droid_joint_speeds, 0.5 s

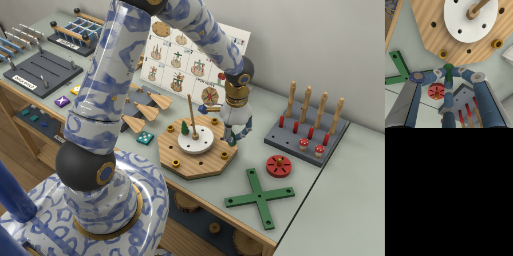R joints -4 37 -21 115 29 34 -43, 469 -80 106, 1 6 -100, 100 10 1, 10, tips 0 -14 146, 12 7 146, -10 5 146. Torso joints 561. Base. Camera -122 -447 879, 52 46 -72, 60 -80 -8

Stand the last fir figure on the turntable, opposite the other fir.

[-0.32, -0.14, -0.01, 0.23, 0.12, -0.07, 0.31, 1.00, 0.000, -0.009, 0.006, 0.010, 0.006, 0.006, -0.010, 0.006, 0.008, -0.002, 0.000, 0.000, 0.000]
